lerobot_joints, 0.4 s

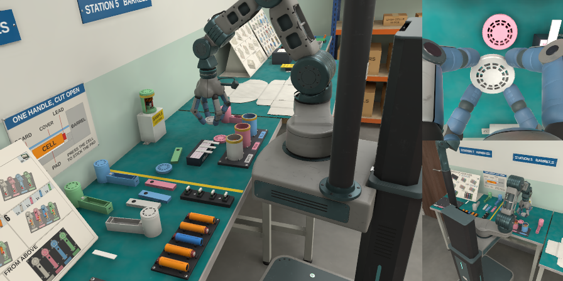R joints 71 -76 21 113 0 46 -52, 473 -129 85, 1 0 -100, 56 83 0, 48, tips 0 -34 156, 33 0 156, 0 33 156, -33 0 156. Torso joints 573. Base. Camera -200 849 592, 51 -73 -45, -84 -54 -8
{"j1.pos": 71.0, "j2.pos": -75.6, "j3.pos": 20.7, "j4.pos": 112.8, "j5.pos": 0.2, "j6.pos": 46.2, "j7.pos": -51.8, "grip.pos": 30, "thumb_x.pos": 0.0, "thumb_y.pos": -33.7, "thumb_z.pos": 155.9, "index_x.pos": 33.3, "index_y.pos": 0.0, "index_z.pos": 156.2, "middle_x.pos": 0.0, "middle_y.pos": 32.9, "middle_z.pos": 156.0, "ring_x.pos": -33.2, "ring_y.pos": 0.0, "ring_z.pos": 156.2, "t1.pos": 573.3, "forward.pos": 0.0, "left.pos": 0.0, "turn_left.pos": 0.0}

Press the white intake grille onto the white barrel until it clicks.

{"j1.pos": 72.0, "j2.pos": -89.1, "j3.pos": 4.1, "j4.pos": 128.4, "j5.pos": -0.1, "j6.pos": 47.7, "j7.pos": -39.1, "grip.pos": 20, "thumb_x.pos": 0.0, "thumb_y.pos": -18.1, "thumb_z.pos": 150.1, "index_x.pos": 6.5, "index_y.pos": 0.0, "index_z.pos": 143.8, "middle_x.pos": 0.0, "middle_y.pos": 6.1, "middle_z.pos": 143.6, "ring_x.pos": -6.3, "ring_y.pos": 0.0, "ring_z.pos": 143.9, "t1.pos": 573.2, "forward.pos": 0.2, "left.pos": 0.0, "turn_left.pos": 0.0}
